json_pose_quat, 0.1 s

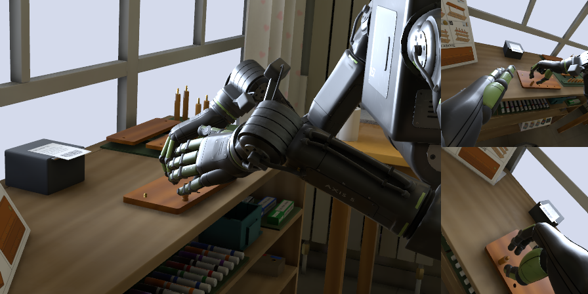R 431 -55 59, 6 5 -100, 99 9 6, 25, tips 15 27 125, 24 67 125, 6 67 125, -10 41 65, -22 39 59. L 337 203 157, -34 -75 -57, -93 37 7, 30, tips 56 -104 75, 26 -144 96, 5 -154 102, -17 -144 97, -39 -121 88. Base. Camera 372 1247 469, 0 -97 -26, -100 -1 6
{"right": {"position": [0.431, -0.055, 0.059], "rotation": [0.005, 0.675, 0.737, 0.038], "gripper": 0.025, "thumb": [0.015, 0.027, 0.125], "index": [0.024, 0.067, 0.125], "middle": [0.006, 0.067, 0.125], "ring": [-0.010, 0.041, 0.065], "little": [-0.022, 0.039, 0.059]}, "left": {"position": [0.337, 0.203, 0.157], "rotation": [0.400, 0.510, -0.725, 0.234], "gripper": 0.030, "thumb": [0.056, -0.104, 0.075], "index": [0.026, -0.144, 0.096], "middle": [0.005, -0.154, 0.102], "ring": [-0.017, -0.144, 0.097], "little": [-0.039, -0.121, 0.088]}, "base": [0.000, 0.000, 0.000]}

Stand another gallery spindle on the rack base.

{"right": {"position": [0.438, -0.088, 0.080], "rotation": [0.004, 0.662, 0.748, 0.037], "gripper": 0.026, "thumb": [0.015, 0.026, 0.125], "index": [0.024, 0.067, 0.124], "ring": [-0.010, 0.040, 0.065], "little": [-0.021, 0.039, 0.058]}, "left": {"gripper": 0.029, "index": [0.026, -0.143, 0.097], "little": [-0.040, -0.123, 0.085]}}
